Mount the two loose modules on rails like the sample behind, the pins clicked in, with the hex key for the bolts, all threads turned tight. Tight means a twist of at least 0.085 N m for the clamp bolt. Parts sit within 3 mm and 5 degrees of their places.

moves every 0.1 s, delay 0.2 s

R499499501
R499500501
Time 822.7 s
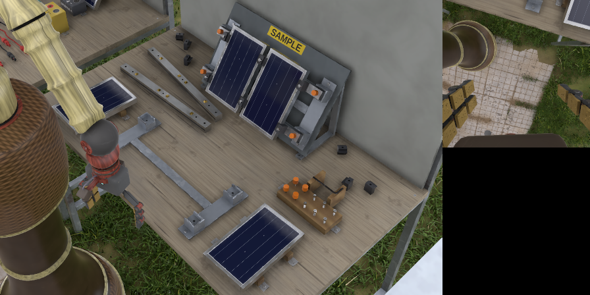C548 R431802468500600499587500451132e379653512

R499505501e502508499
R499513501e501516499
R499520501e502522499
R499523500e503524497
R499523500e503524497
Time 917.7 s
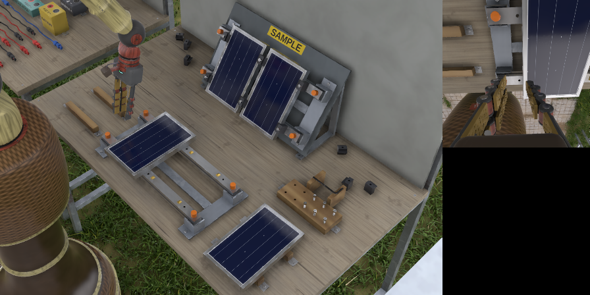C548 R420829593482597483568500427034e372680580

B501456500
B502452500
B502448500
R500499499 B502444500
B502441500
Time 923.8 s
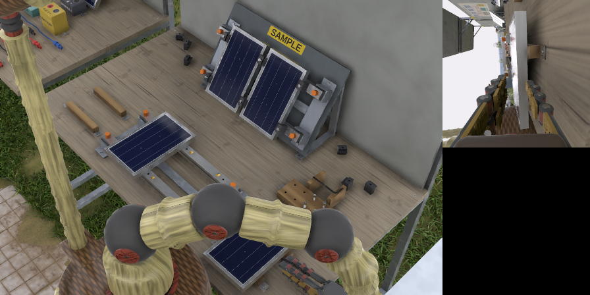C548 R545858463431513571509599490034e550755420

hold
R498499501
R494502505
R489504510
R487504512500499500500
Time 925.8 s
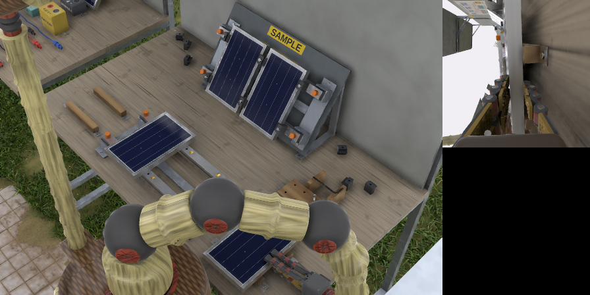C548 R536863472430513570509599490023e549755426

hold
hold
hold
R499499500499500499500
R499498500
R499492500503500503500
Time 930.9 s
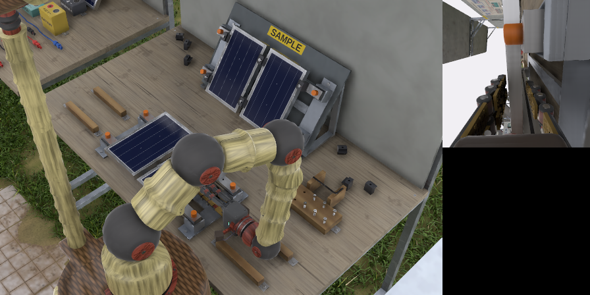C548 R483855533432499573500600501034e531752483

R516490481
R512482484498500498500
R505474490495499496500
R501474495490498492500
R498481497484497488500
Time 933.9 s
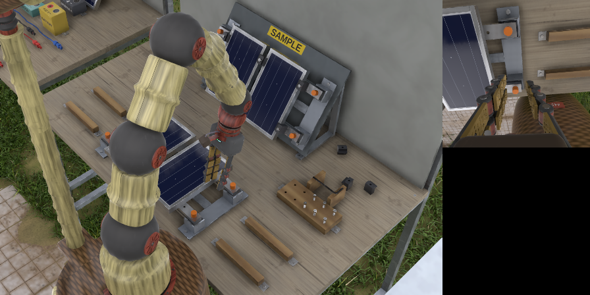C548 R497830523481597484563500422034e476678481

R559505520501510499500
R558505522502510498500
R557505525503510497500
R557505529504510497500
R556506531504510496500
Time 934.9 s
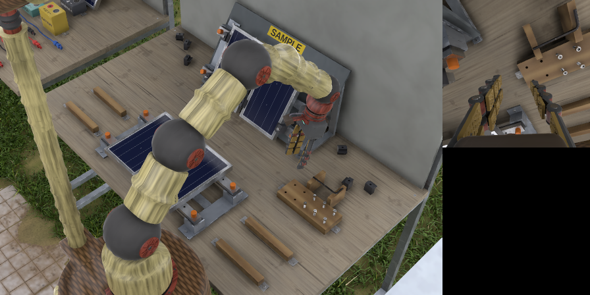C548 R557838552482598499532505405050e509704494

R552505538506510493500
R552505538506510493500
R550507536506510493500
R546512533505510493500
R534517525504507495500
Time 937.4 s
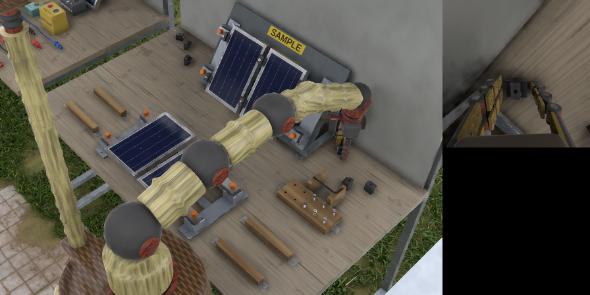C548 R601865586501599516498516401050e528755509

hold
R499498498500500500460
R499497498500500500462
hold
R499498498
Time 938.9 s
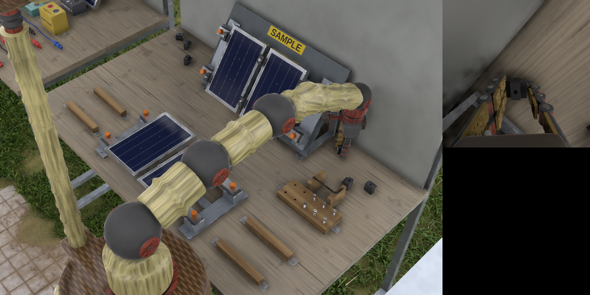C548 R601865586501599516498516401034e528755509

hold
hold
R499485498
R498470497
R493454493
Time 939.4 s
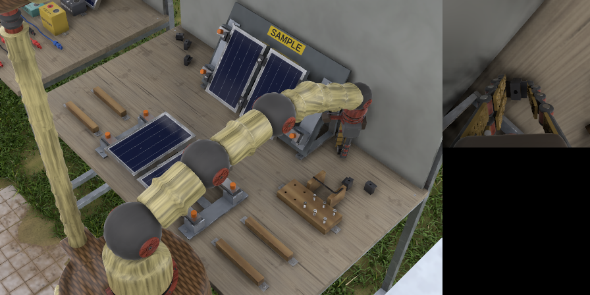C548 R601865586501599516498516401034e528754509

R484452486500500500500
R470463477
R458480469
R452494464
R451498464
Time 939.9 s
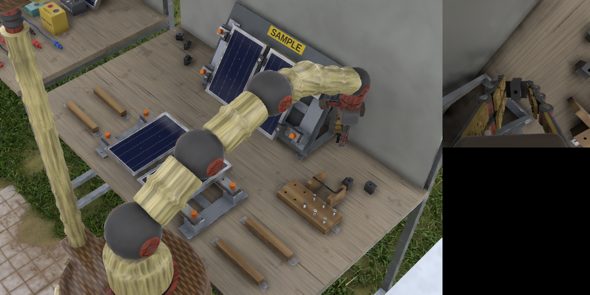C548 R594845581502599517498517401034e522730504

R449500463
R449499463
R447498466499500501500
R445498471498500501500
R442499483496500501500
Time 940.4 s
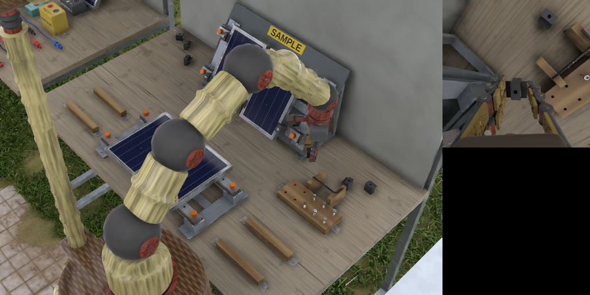C548 R567844561502598517498517402034e509706495

R441500497495500501500
R444500515494500501500
R449500529493500501500
R455504536493500501500
R461510535494500501500
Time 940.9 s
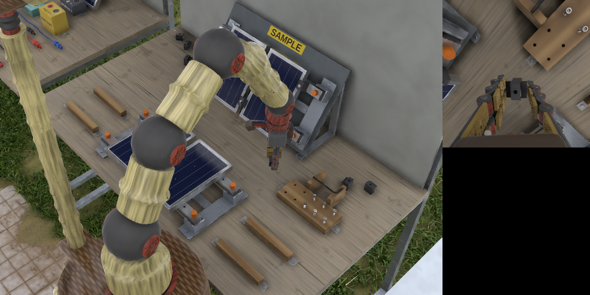C548 R537845556502599511497511401034e493696495

R471519526496500501500
R482527516498500501500
R491529506
R497524501
R500513499
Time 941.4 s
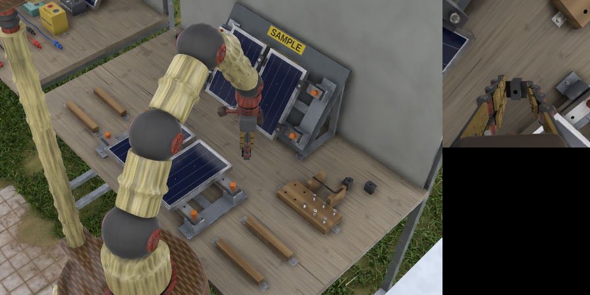C548 R518854573501600499497499400034e485706510

Re504505511
R500498499
hold
hold
hold
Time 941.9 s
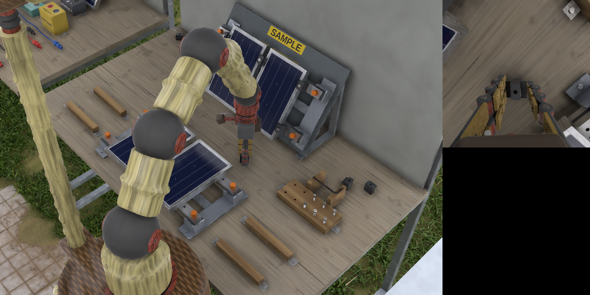C548 R517861574501600500497500400034e486710514

Re504503508
R501499499
hold
hold
hold
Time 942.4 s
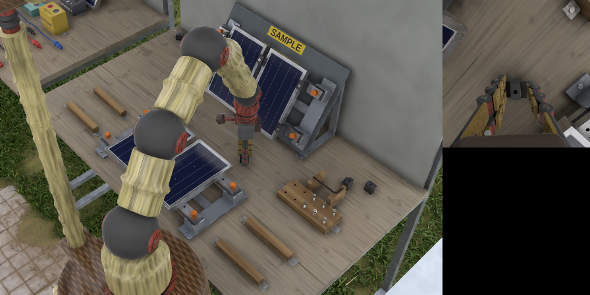C548 R517861573501600500497500400034e487710514

R498501498506500500500
R498504498512500500500
R499503497512500499500
R500502497509500499500
R500503498
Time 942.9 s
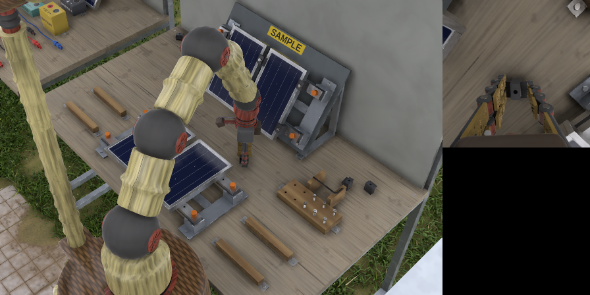C548 R517863574501600508497508400034e487709512

R500504498
hold
R500499499
hold
hold
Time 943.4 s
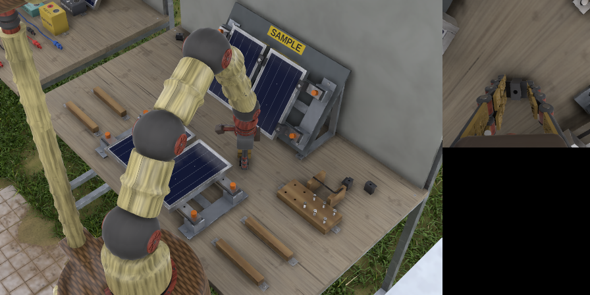C548 R517865573502599516498516401034e488709511

hold
R500500499
R500501499
hold
hold
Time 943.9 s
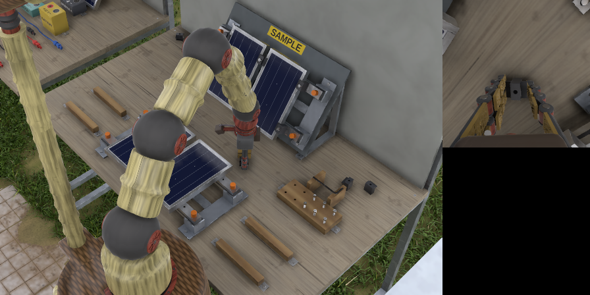C548 R517865573502599516498516401034e488709511

hold
R500499499501500500516
hold
R500498498500500500500
hold
hold
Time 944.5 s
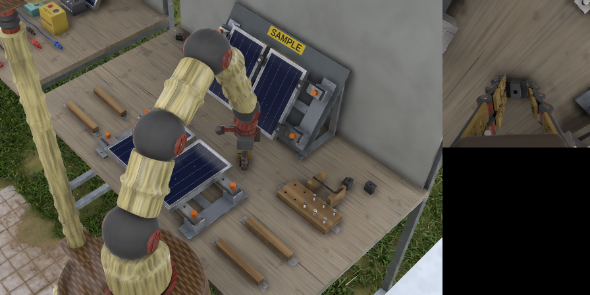C548 R517865573502599517498517401034e489709511

hold
hold
hold
R500496499
R500485499
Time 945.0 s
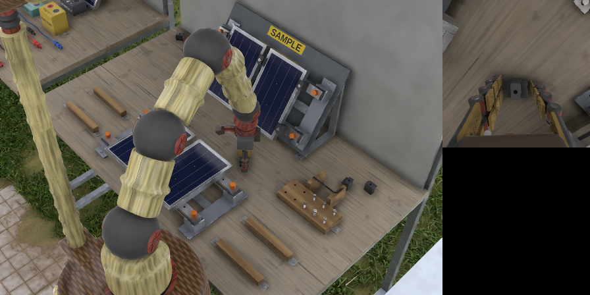C548 R517865573502599517498517401051e488709511

R500473499500498500494
R500471499499488500500
R500477498498476500500
R500486499497468500500
R500493500496464500500
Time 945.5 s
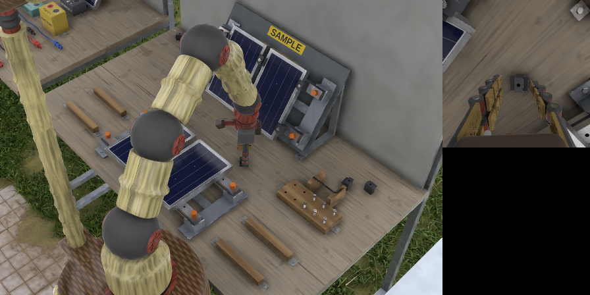C548 R517857573501599516505516401050e487703508

R500496500496462499500
R500495499496462498500
R500495498497462497500
R500495498498462497500
R500495499498462497500
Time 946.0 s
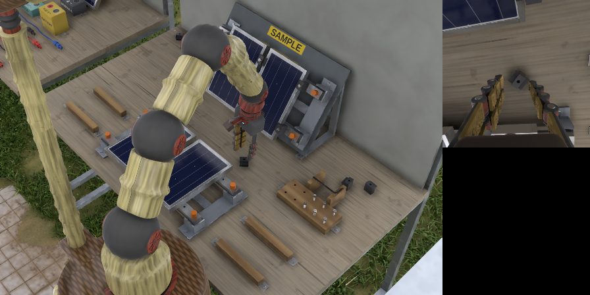C548 R517853573495600507566509425044e488704508

R501495499498463497500
R501496499499467497500
R501496499500474497500
R500497499500485498500
hold
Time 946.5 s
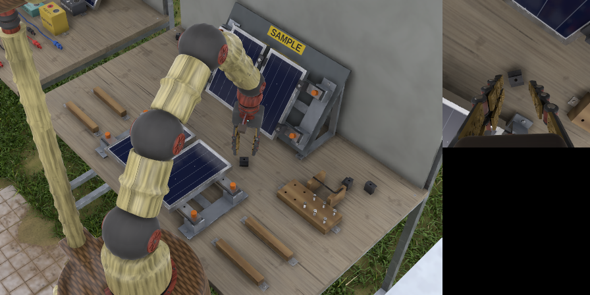C548 R517851573498600500598502478044e486705510

hold
hold
R499508498
R497517498
R497521498
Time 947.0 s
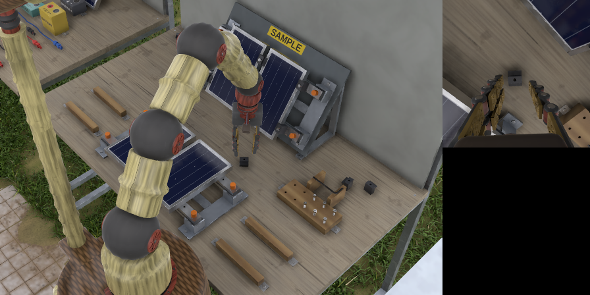C548 R517851574500600500600500497044e485704510

R499518499
R500514497
R500507498
R500502499
hold
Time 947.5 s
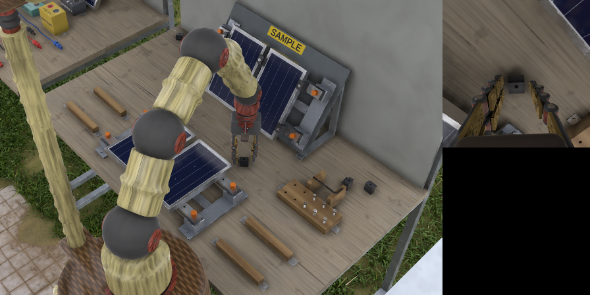C548 R517861574500600500600500497044e487711514

hold
R500498498500500500460
R500498498500500500460
R500498499500500500460
hold
R500498499500500500461
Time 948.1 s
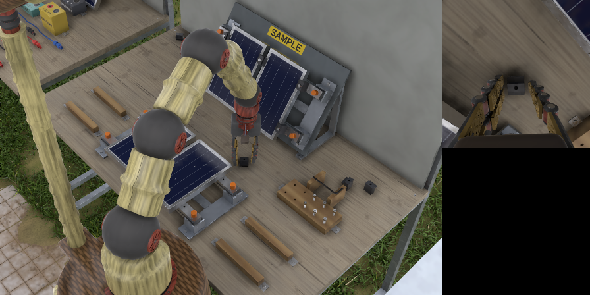C548 R517862573500600500600500497042e487711514

Re502501505
hold
hold
hold
hold
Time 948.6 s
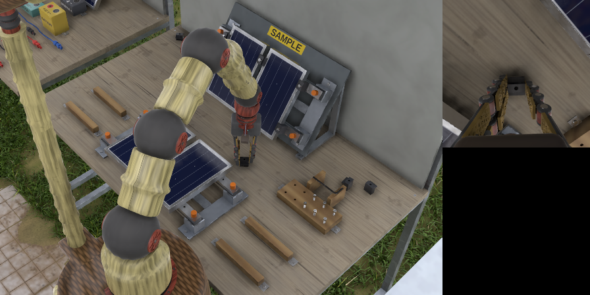C548 R517862574500600500600500497030e487711514

R499487498
R499473498
R499458499
R496450499500499500500
R484451501500492500500
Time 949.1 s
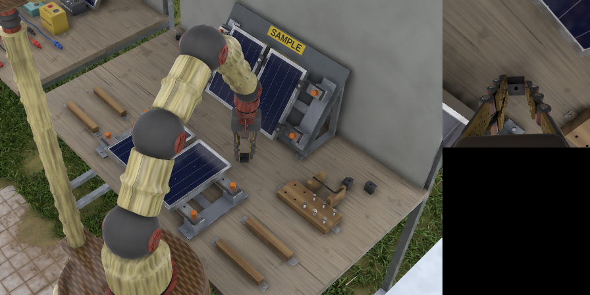C548 R517855573500600500600500497029e486707512

R469459502500485500500
R454476503499479500500
R446490505499475501500
R443498505500473501500
R444498505501473501500
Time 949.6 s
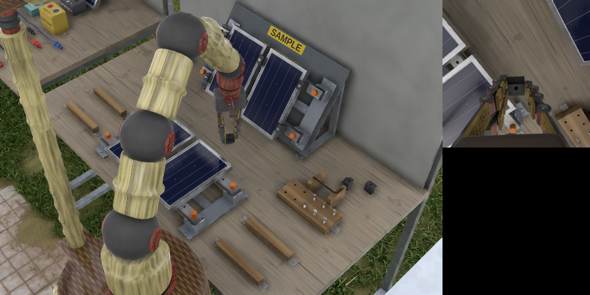C548 R501836575501600500598499522029e475693504

R446499503500474501500
R451500503500477501500
R466507501500484501500
R483513500500492501500
R495511499500497501500
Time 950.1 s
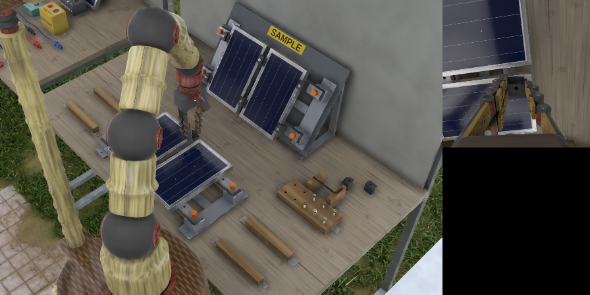C548 R472836578501600500577500563029e460691506

hold
R500498498501500500500
hold
hold
hold
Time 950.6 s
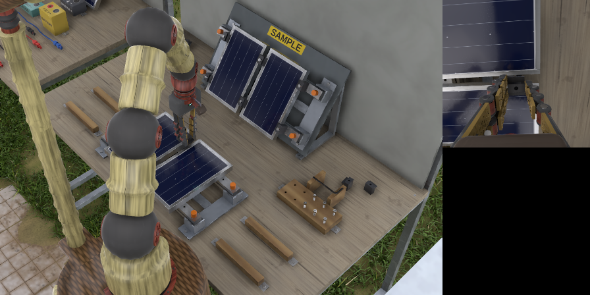C548 R470840578500600500574500567029e459693508

hold
R499499499
R498500499
R498502499
R499503499
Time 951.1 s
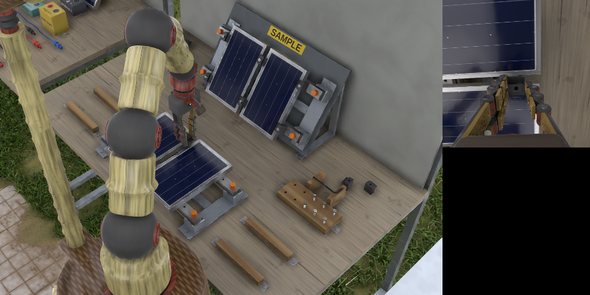C548 R469841578500600500574500567029e458693508

R499503499
R500503499
R500501498
hold
hold
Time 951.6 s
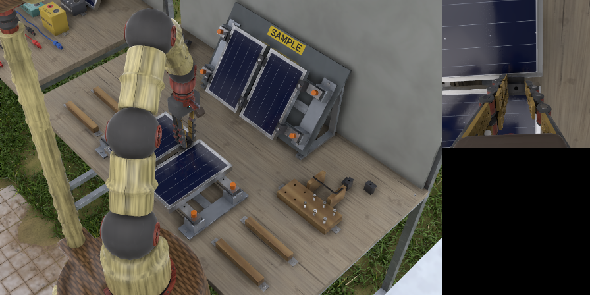C548 R469843578500600500574500567029e458695509

hold
R500502499
R500506499
R500506499
R500504499
hold
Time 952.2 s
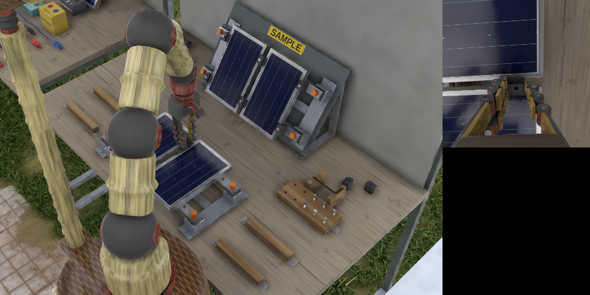C548 R469844578500600500574500567029e458696510

hold
R500499498500500500515
hold
hold
hold
hold
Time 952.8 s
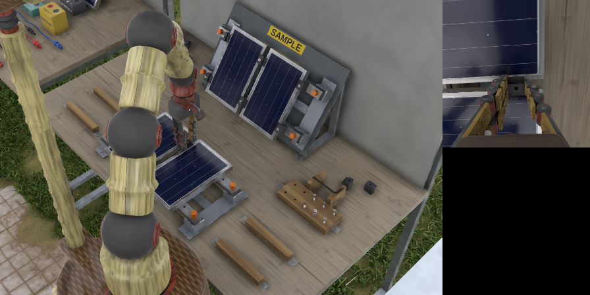C548 R469846578500600500574500567029e459697511

R499499498
hold
hold
R501495498
R503484498
